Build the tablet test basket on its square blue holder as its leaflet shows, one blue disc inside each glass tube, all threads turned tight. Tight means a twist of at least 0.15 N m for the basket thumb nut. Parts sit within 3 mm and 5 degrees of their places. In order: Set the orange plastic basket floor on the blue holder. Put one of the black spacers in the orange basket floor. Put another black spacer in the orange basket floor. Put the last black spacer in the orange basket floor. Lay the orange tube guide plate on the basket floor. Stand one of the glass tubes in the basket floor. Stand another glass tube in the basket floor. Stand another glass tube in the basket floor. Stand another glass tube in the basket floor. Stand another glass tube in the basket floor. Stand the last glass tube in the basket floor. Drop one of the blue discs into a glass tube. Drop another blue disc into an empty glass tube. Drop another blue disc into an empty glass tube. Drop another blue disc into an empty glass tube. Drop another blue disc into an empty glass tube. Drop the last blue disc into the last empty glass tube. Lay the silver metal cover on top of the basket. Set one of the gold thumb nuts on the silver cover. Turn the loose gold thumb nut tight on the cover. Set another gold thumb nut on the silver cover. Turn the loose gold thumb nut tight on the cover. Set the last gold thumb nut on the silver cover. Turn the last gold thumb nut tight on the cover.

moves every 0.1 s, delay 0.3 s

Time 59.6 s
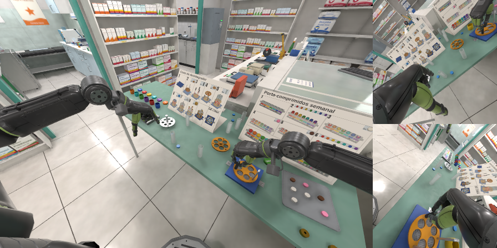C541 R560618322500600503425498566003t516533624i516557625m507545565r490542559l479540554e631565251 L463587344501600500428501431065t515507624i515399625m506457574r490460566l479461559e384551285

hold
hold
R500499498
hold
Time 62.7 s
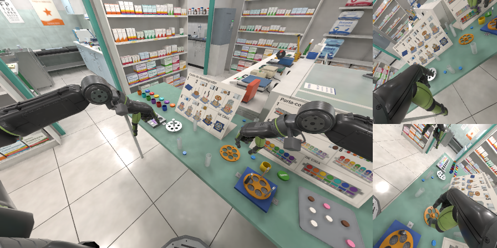C541 R560594322500600501425500566016t515525624i515569625m506544574r490540566l479539560e631555250 L463587345501600500428501431065t515507624i515399625m506457574r490460566l479461559e385551284

B556518543
B555518543
B556519543
B554518541
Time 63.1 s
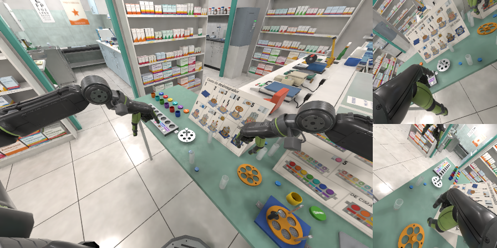C541 R560594322500600501425500566016t515525624i515569625m506544574r490540566l479539560e631555248 L463587345501600500428501431065t515507624i515399625m506457574r490460566l479461559e385551284

B552517539
B547515536
B542513532
B537511528
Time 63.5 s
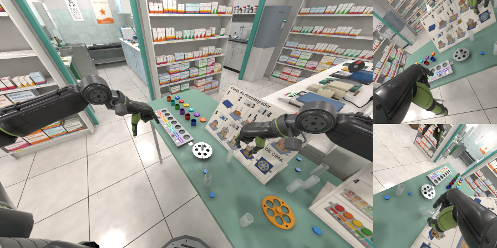C541 R560594322500600500425500566016t515525624i515569625m506544574r490540566l479539560e631555247 L463587344501600500428501431065t515507624i515399625m506457574r490460566l479461559e385551283

B530509523
B522507517
B514504511
B506502504
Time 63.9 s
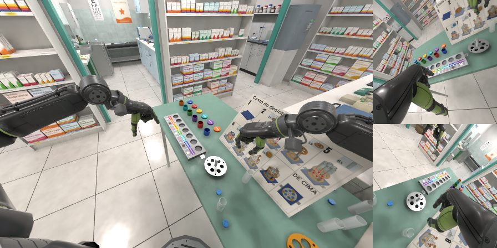C542 R560594321500600500425500566016t515525624i515569625m506544574r490540566l479539560e631555249 L463587344501600500428501431065t515507624i515399625m506457574r490460566l479461559e385551282

hold
hold
hold
hold
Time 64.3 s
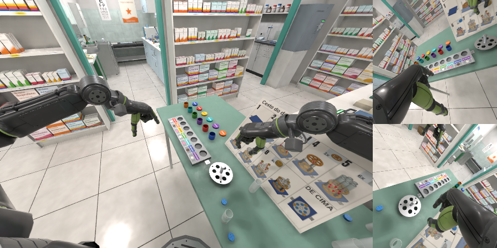C542 R560594321501600500425500566016t515525624i515569625m506544574r490540566l479539560e631555251 L463587343501600500428501431065t515507624i515399625m506457574r490460566l479461559e384551283

hold
hold
hold
hold
